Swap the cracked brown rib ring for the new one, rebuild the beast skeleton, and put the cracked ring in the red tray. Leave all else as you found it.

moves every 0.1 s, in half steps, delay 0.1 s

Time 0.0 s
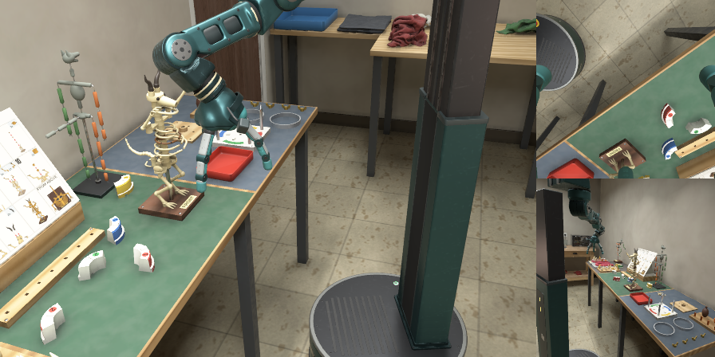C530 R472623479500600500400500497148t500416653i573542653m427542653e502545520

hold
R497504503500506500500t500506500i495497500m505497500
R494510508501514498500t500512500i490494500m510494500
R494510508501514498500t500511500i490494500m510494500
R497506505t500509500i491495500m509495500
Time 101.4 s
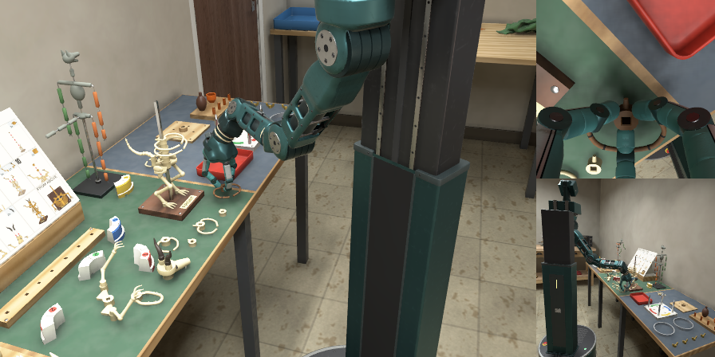C530 R457694580500600500600500493018t500484651i514508651m483510652e506630521

R498516501501502504500i486495493m518491491
R500520500i486495493m518491490
R500520500501500502500t500508496i489496495m514493493
R500512500t500503499i496499499m505498498
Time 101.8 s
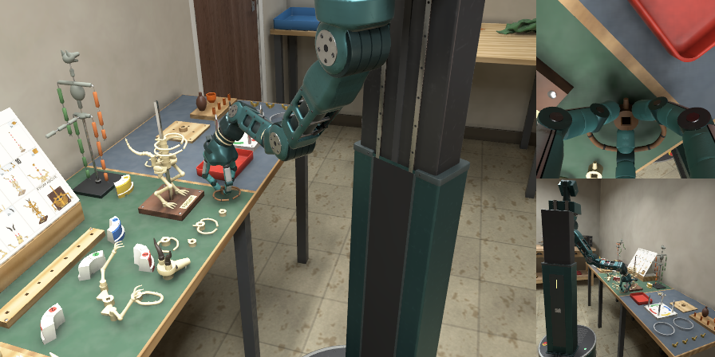C530 R457698580498600501600502492018t500484651i514508651m483510652e507630521

Rt500499500i501500500m499500500
Rt500499500
Rt500498500i501501500m499501500
Rt500498500i502501500m499501500
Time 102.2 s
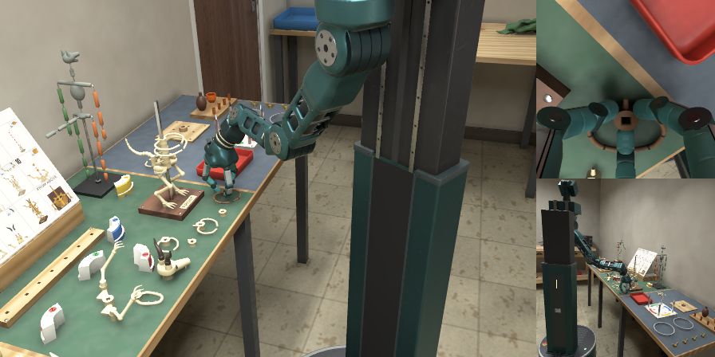C530 R457698580498600501600502492022t500483651i516509651m481511652e507630521

Rt500493500i505503500m496502500
Rt500493501i506504501m496503500
Rt500494501m497502500
Ri503502501m499500500
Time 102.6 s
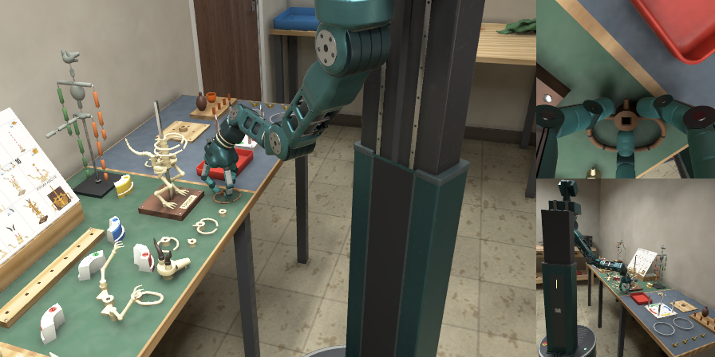C530 R457698580498600501600502492033t500476652i521512652m477513652e507630521

hold
Rt500499500
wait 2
R500478500
R501456496
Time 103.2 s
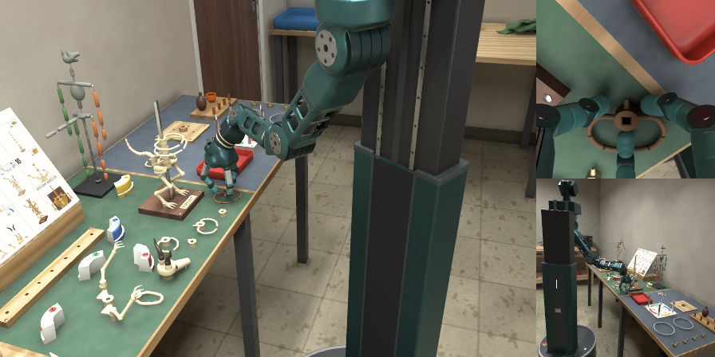C530 R457695580498600501600502492036t500473652i522513652m477513652e507630521

R510442475501494502500
R519440449501486502500
R529448422501478502500
R532462402501472502500
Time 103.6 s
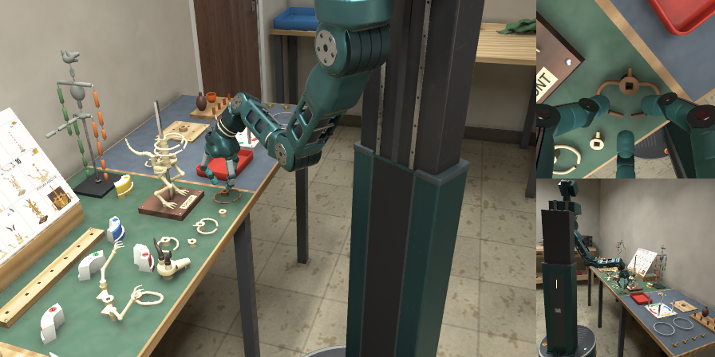C530 R460685571496600502600504501036t500473652i522513652m477513652e511637513

R531476392501470502500
R526484389501468502500
R524490388500466500500
R519492387499464498500
